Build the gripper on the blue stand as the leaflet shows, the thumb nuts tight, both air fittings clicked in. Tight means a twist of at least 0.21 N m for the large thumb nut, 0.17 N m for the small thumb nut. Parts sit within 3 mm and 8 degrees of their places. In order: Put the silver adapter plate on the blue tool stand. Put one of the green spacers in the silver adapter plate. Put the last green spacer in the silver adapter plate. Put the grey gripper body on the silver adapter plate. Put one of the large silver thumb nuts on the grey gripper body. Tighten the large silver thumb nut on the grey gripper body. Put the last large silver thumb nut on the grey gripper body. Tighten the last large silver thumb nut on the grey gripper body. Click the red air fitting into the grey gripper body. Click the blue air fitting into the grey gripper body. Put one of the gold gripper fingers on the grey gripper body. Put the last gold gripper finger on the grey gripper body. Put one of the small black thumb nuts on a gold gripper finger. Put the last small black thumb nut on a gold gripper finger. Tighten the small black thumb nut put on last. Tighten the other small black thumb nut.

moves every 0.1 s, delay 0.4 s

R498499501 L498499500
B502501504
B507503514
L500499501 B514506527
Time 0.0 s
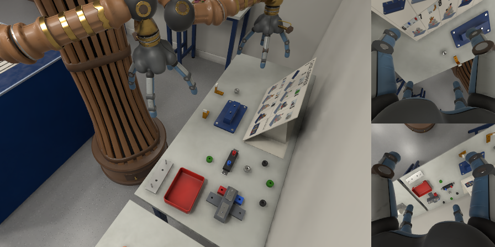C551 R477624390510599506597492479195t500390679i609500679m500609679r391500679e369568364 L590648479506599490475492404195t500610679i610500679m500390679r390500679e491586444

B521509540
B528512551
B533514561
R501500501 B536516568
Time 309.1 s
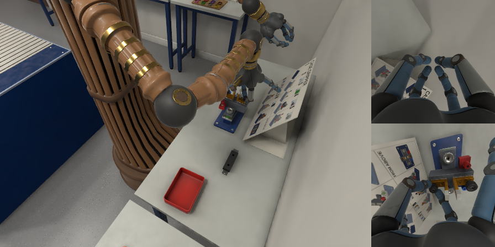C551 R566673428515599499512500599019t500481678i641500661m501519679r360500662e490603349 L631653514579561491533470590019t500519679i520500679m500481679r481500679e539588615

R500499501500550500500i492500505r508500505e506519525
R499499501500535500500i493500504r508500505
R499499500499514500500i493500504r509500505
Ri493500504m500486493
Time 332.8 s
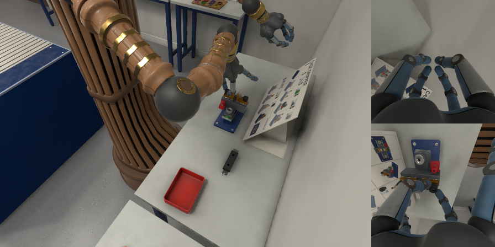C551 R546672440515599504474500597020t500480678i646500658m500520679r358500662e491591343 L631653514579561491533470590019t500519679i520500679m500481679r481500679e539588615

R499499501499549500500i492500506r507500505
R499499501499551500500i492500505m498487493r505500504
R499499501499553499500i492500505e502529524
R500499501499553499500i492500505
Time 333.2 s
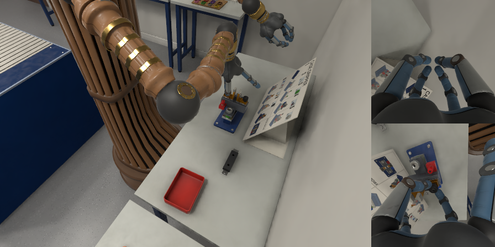C551 R546672440515599497523500597018t500482678i636500665m501519678r365500667e491599348 L631653514579561491533470590019t500519679i520500679m500481679r481500679e539588615

R500499500500552500500i492500505
R499499500500537500500e499519518
R499499500499516500500
hold
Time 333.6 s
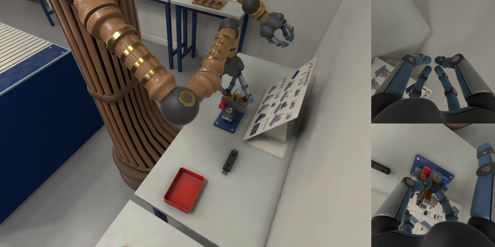C551 R546672440508599487585500552018t500481678i627500672m501519678r372500672e491613358 L631653514579561491533470590019t500519679i520500679m500481679r481500679e539588615

R499499499500499499500
hold
Rt500508496i499500500m497489494
Rt500503498m499495497r499500500e503496499
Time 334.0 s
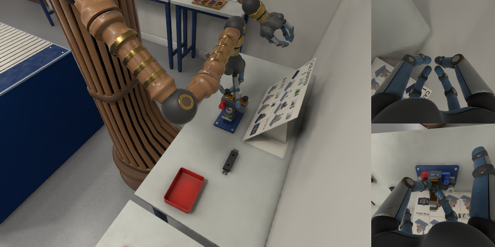C551 R546672440502599485598501520018t500481678i621500675m501519678r373500672e491618363 L631653514579561491533470590019t500519679i520500679m500481679r481500679e539588615

R499499500500499500500t500499500i501500500m500501500e506491497
R498499500500483500500t500499500i501500500e506483490
R497499499500461500500t500499500m500502500
R497499498500450500500t500499500m500502500e503470478
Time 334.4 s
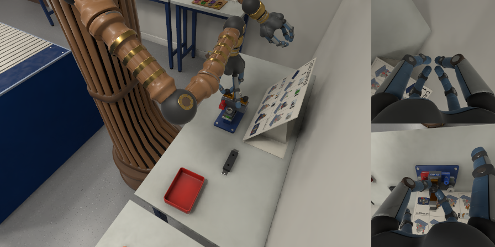C551 R546672440503599485598500521019t500481678i620500675m501519678r372500672e491617362 L631653514579561491533470590019t500519679i520500679m500481679r481500679e539588615

R497499498501448500500
R498499498501450500500
R498499498501451500500t500499500i508500495m500501500r495500497e500470480
R498499499500451500500
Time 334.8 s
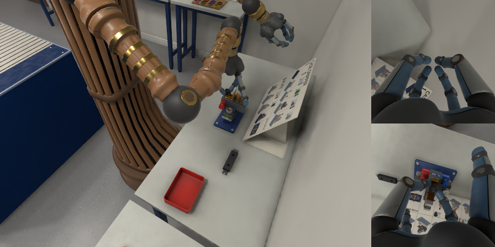C551 R546672440509599487583500556023t500479678i621500675m501521678r372500672e492611358 L631653514579561491533470590019t500519679i520500679m500481679r481500679e539588615

R499499498500453500500t500498500i513500492r491500493
R498499498501458500500i513500491m500501500r491500493
R498499498501475500500i512500491m499501501r490500492
Rt500499501i509500492
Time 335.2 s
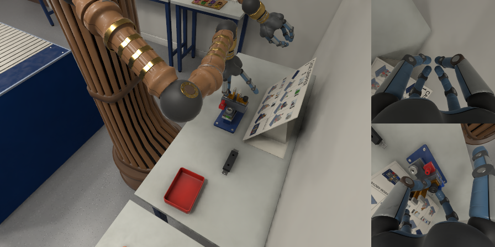C551 R546672440516599498511501599025t500478678i626500672m501523678r368500669e493594346 L631653514579561491533470590019t500519679i520500679m500481679r481500679e539588615

Ri509500492r492500493
Ri509500492
Rt500503500i507500494m500496500r497500497
Rt500506500m500495500
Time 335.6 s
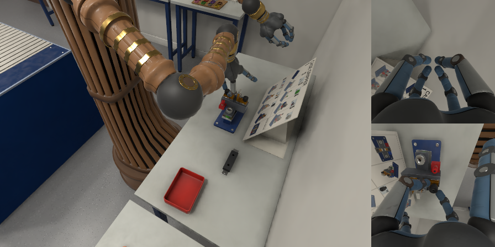C551 R546672439515599504472500596028t500476678i638500665m500524679r359500662e492588343 L631653514579561491533470590019t500519679i520500679m500481679r481500679e539588615

R498499500500501500500m500494500r497500497
Rt500505500i502500498m500499500
R499499500500501500500t500503498i501500499m500494497r497500497
Rt500506495i497500502m500489493r501500500
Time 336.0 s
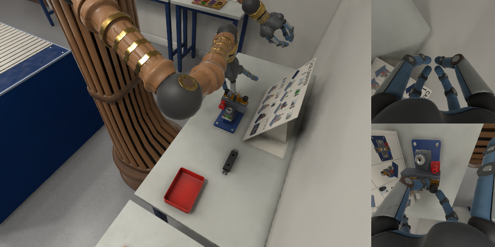C551 R546672439515599504472500596024t500479679i644500660m500522679r357500661e492589343 L631653514579561491533470590019t500519679i520500679m500481679r481500679e539588615

R499500500500506500500t500509494i493500505m500484491r505500504
R498499500500522500500i491500507r507500505e502510507
R498499500500538500500i494500505r505500504
R499499501500547500500i497500502r503500502
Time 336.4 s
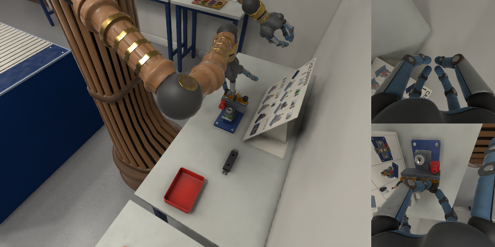C551 R546672440515599504474500596019t500481679i643500660m500520679r359500662e492589343 L631653514579561491533470590019t500519679i520500679m500481679r481500679e539588615

R499499501500550500500t500509495i499500501r501500501e503528520
R499499501499551500500m498486493
R500499501499552500500i497500502r502500501
R500499501499553500500e501529524
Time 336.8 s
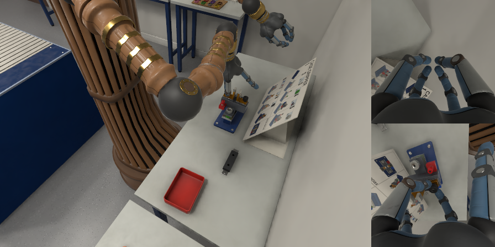C551 R546672440515599497523499597018t500481678i631500670m501519678r369500670e492597347 L631653514579561491533470590019t500519679i520500679m500481679r481500679e539588615

R500499500499552499500
R500499500499537499500r504500502
R499499500500516500500
Rt500510495m499487493r505500503
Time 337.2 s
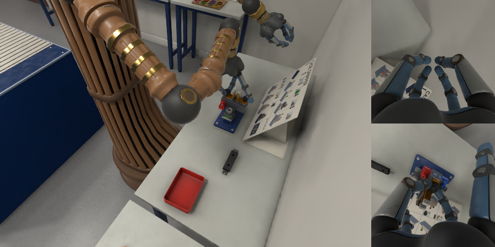C551 R546672440507599487585500552018t500481678i629500671m501519678r372500671e492610357 L631653514579561491533470590019t500519679i520500679m500481679r481500679e539587615

Rr505500503
Rt500509496m499488494r504500502
R498499500500499499500t500504498m499495497r501500500e505493498
R498499500500498499500t500500499m500501500r497500498e507488496
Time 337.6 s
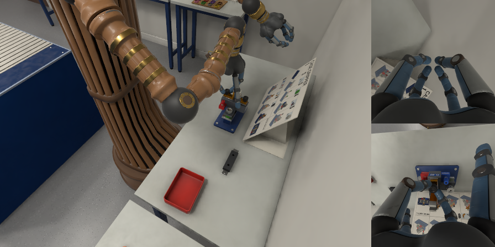C551 R546672440502599485598501520018t500481678i628500672m500518678r375500673e491616362 L631653514579561491533470590019t500519679i520500679m500481679r481500679e539587615

R498499499500483500500t500499500e507482491
R498499499500462500500t500498500m500501500
R498499498500450500500t500498500m500502500
R497499498500448500500t500497499m501503499e501469478
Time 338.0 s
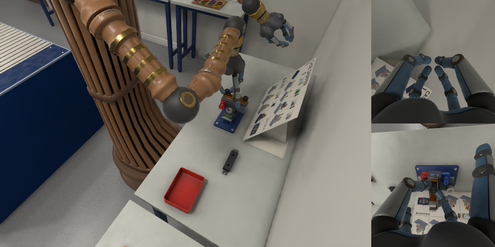C551 R546672440504599485598500522020t500480679i628500672m500520679r378500674e493613360 L631653514579561491533470590019t500519679i520500679m500481679r481500679e539588615

R497499498501449500500t500498500
R498499498501451500500i508500494m500502500r490500494
R498499499501452500500i510500493r485500490e499471483
R499499498500453500500i510500492r485500489
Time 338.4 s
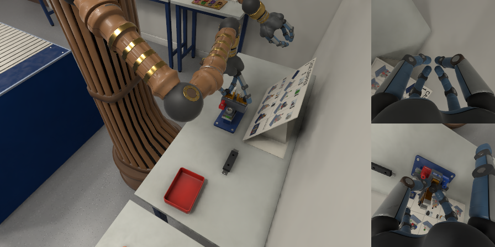C551 R546672440512599490563500578025t500478678i628500672m500522679r376500673e494602352 L631653514579561491533470590019t500519679i520500679m500481679r481500679e539588615

R499499498500458500500i510500492m500501500r488500491
R498499499501475501500i505500496r492500494
Rr495500496
Ri505500496r498500498
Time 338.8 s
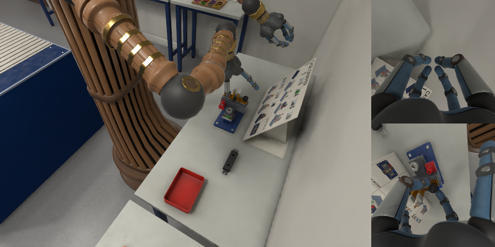C551 R546672440516599499503500600028t500476679i636500666m500523678r365500667e493592346 L631653514579561491533470590019t500519679i520500679m500481679r481500679e539588615

R499499499i505500495
hold
R499499500500500499500i504500496r497500497
hold
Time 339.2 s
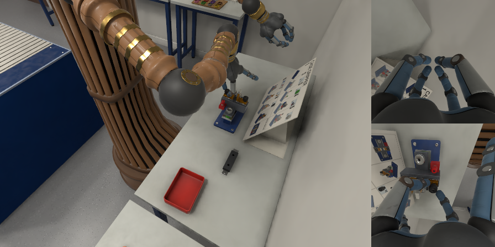C551 R546672440515599504472500596029t500476679i642500661m500524678r355500659e493586343 L631653514579561491533470590019t500519679i520500679m500481679r481500679e539588615

R499500499500500500500
Rr496500496
hold
Ri505500496
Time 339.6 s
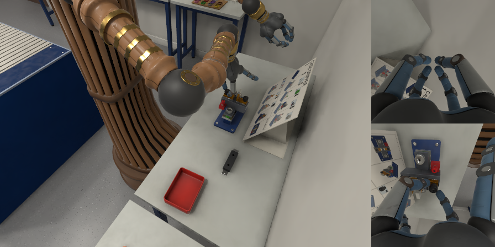C551 R546672440515599504472500596029t500476679i642500661m500524678r357500660e493586343 L631653514579561491533470590019t500519679i520500679m500481679r481500679e539588615

Ri504500497r497500497
Rt500505500m500496500
R498499500r497500497
R498499499500501500500t500505500m500496500
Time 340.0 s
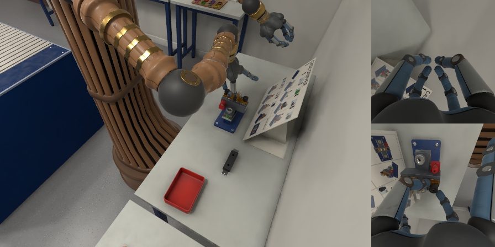C551 R546672439515599504472500596029t500476679i643500660m500524678r357500660e493586343 L631653514579561491533470590019t500519679i520500679m500481679r481500679e539588615

R498499499t500504500m500496500
R498499500500501500500t500502499m500497499
R498499500500502500500t500505497i499500500m500492496r499500499
R498500500500513500500t500509494i495500504m500487492r503500502
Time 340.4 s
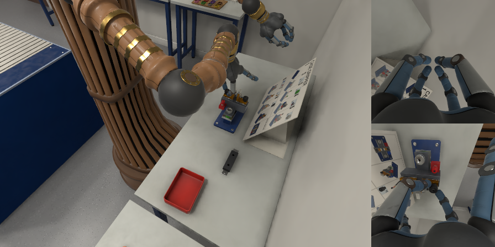C551 R546672439515599504473500596022t500480679i644500659m500522679r358500661e493586343 L631653514579561491533470590019t500519679i520500679m500481679r481500679e539588615

R499500500500531500500t500510494i492500507m500486492r507500505
R499499501500543500500t500510495i493500505r507500505e503523514
R498499501500547499500i494500504m499486493r504500503
R499499501499549499500i495500503m498486493r501500501
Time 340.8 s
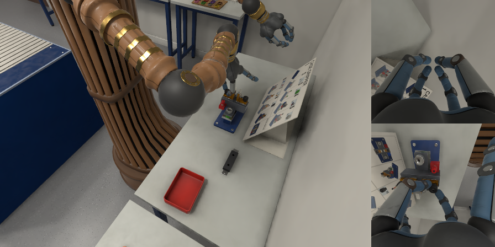C551 R546672439515599504477500597019t500481679i642500661m500520679r359500662e493586343 L631653514579561491533470590019t500519679i520500679m500481679r481500679e539588615

R499499501499551500500i492500505e504528522
R500499501500552500500
R500499501500553500500i493500504r500500499
R500499500499548500500e501525522
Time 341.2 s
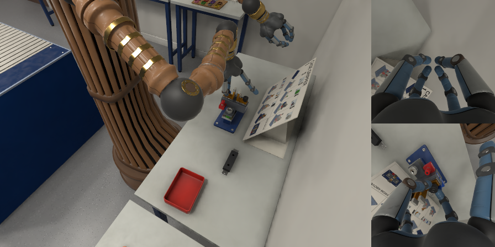C551 R546672440514599493548499588018t500482679i631500669m501520678r371500671e493599350 L631653514579561491533470590019t500519679i520500679m500481679r481500679e539588615

R499499500499528500500i496500502r501500500
R499499500i496500502r507500504
R499499499500501499500
Ri496500502r508500504
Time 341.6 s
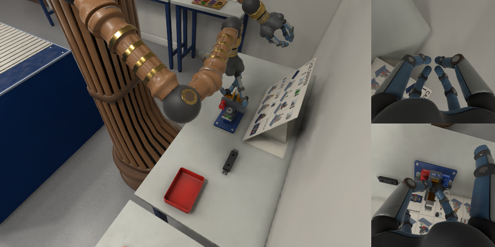C551 R546672440504599486596500529018t500482679i624500674m501520678r372500671e493612359 L631653514579561491533470590019t500519679i520500679m500481679r481500679e539588615

hold
Rt500507496m498490495r501500501
R499499500500499500500t500502499i501500499m499497499r498500499e505493499
R499499500500494500500t500499500i502500499m500501500r497500499e507487496
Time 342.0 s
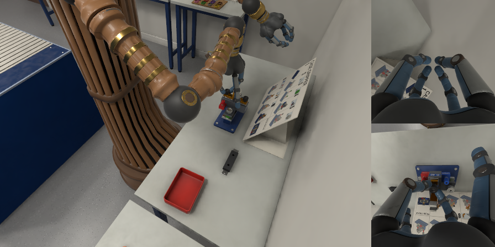C551 R546672440503599485598500521018t500482679i619500676m501519678r379500675e493613360 L631653514579561491533470590019t500519679i520500679m500481679r481500679e539588615

R498499499500475500500t500499500m500502500
R498499498500456500500t500499500m500502500e504472482
R497499498500448500500t500498500m500503500
R497499498501448500500t500498499
R497499499501450500500t500497500i502500499r499500499e499471481
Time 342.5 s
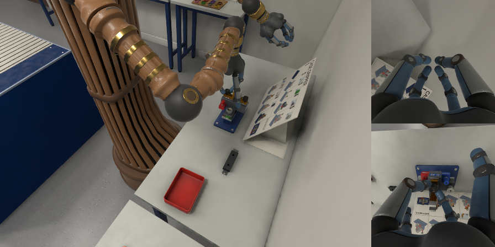C551 R546672440505599485596500530021t500480679i620500676m501520679r378500674e495608357 L631653514579561491533470590019t500519679i520500679m500481679r481500679e539588615

R498499498501451500500t500498500i513500492r488500492
R499499498501452500500i516500490r483500488
R499499498501453500500t500499500i516500489e498473487
R498499499500464500500i514500490m499500500r488500491
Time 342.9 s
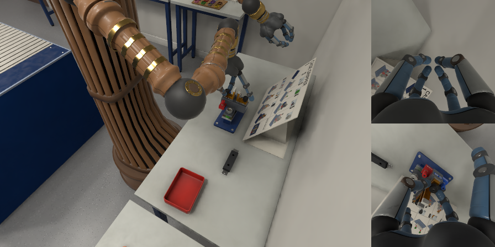C551 R546672440513599491556500583025t500478679i620500675m501523679r377500674e495598351 L631653514579561491533470590019t500519679i520500679m500481679r481500679e539588615

R498499499500483500500i510500492r492500494
hold
Ri502500498r498500498
Ri505500496
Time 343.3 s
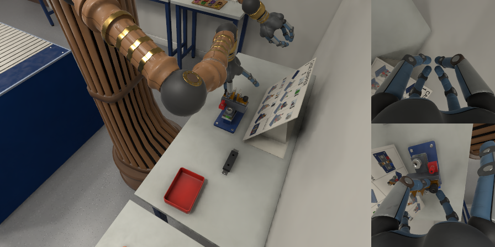C551 R546672439515599503479500598028t500476679i637500665m501524679r362500664e494583343 L631653514579561491533470590019t500519679i520500679m500481679r481500679e539588615

Rt500505500i504500496m500496500r499500499
R499499500501501500500
Rt500505500m500495500
R499499499500502500500t500505500m500495500
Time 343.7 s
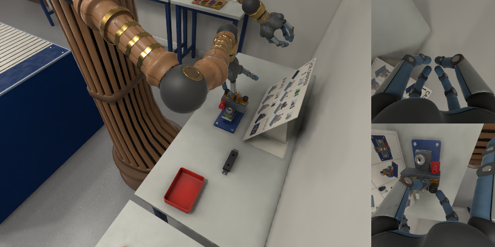C551 R546672439515599504472500596028t500476679i642500661m500524679r355500659e494583343 L631653514579561491533470590019t500519679i520500679m500481679r481500679e539588615

Rt500503498m500496498
Rt500506496i495500504m500491494r501500501
R498500500500511500500t500509494i492500506m500485491r505500504
R498500500500530500500i492500506r509500507
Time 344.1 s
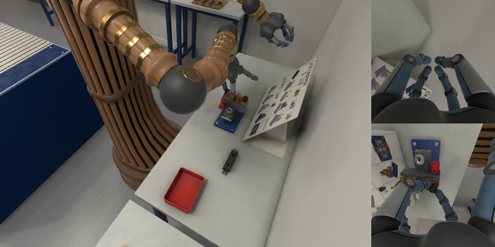C551 R546672440515599505473499596021t500480679i646500658m500521679r356500659e494583343 L631653514579561491533470590019t500519679i520500679m500481679r481500679e539588615

R499499501500543500500t500509495i492500506m499485492r509500507e503523513
R499499501499547500500i492500506r508500506
R499499501499548500500i492500505r508500505
R499499501500550499500i492500505r508500505e503528520
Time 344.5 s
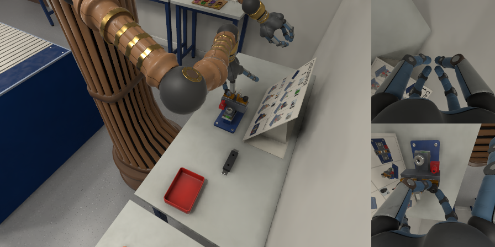C551 R546672439515599503486499599018t500482678i640500662m501520678r359500662e494587344 L631653514579561491533470590019t500519679i520500679m500481679r481500679e539588615

R500499501499552499500i492500505r507500504
R500499501499553500500i493500504r508500504
R500499500500549500500i493500504r507500504e500526521
R500499500500530500500i493500504m497486492r506500503
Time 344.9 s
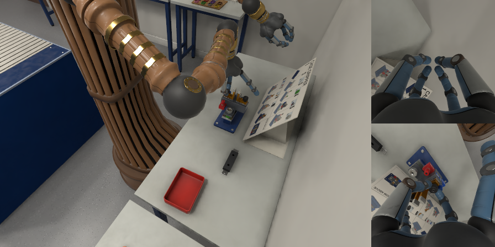C551 R546672440512599492555500583018t500482678i631500668m501520678r370500670e494599351 L631653514579561491533470590019t500519679i520500679m500481679r481500679e539588615

Ri494500503m497486493r506500503
R498499499499501499500i494500503r504500502
hold
R499499499500500500500r502500501
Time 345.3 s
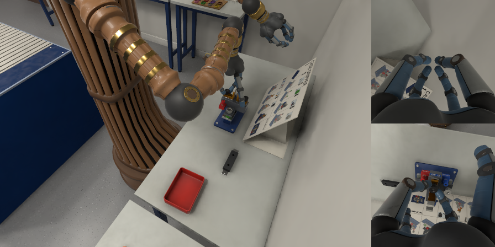C551 R546672440503599486597500525018t500482678i623500673m501519678r378500675e494610359 L631653514579561491533470590019t500519679i520500679m500481679r481500679e539588615

hold
Rt500507496m498490494r501500500
Rt500502499m499497498r499500500e503494499
R499499500500495500500t500499500i501500500m500501500e506487496
